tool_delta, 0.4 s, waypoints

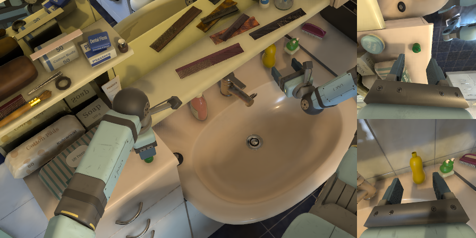R 265 1245 914, -41 8 91, 91 0 41, 69. L -163 935 483, 0 100 0, 37 0 -93, 51. Camera 1322, -7 86 50, 100 8 0

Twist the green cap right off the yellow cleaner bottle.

R503500489500500500500 L501500492500500500500
